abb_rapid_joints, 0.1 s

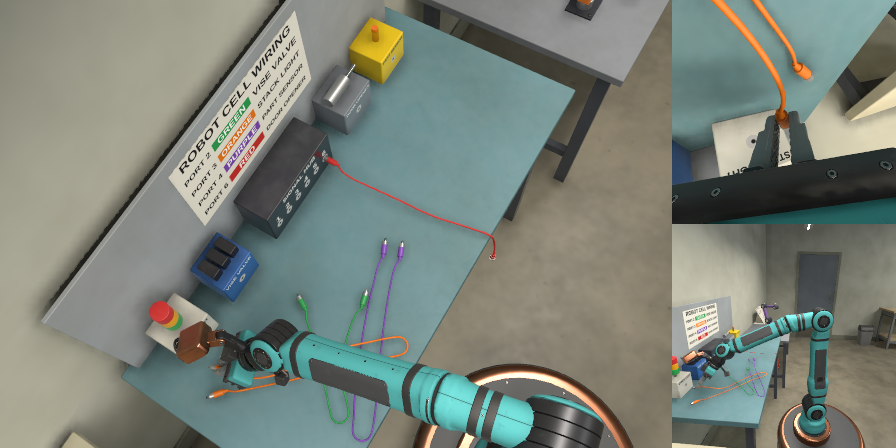R joints -7 -3 117 36 31 -33, 720 150 891, 57 38 -73, -33 92 22, 13. Camera 236 185 2381, 26 -28 -92, -87 -48 -10
MoveAbsJ [-7.1,-3.1,116.9,36.1,30.9,-33.2], vmax, fine, tool0;
g_MoveTo 12.6;

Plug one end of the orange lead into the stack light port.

MoveAbsJ [-6.1,-3.1,117.4,36.8,28.0,-22.5], vmax, fine, tool0;
g_MoveTo 0.3;
